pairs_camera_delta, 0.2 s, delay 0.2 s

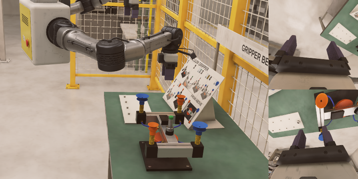R 145 -62 1523, -6 94 34, 11 35 -93, 51. L -20 -465 2188, -6 94 34, 45 33 -83, 94. Camera 740, 6 -94 -34

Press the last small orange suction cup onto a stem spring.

done
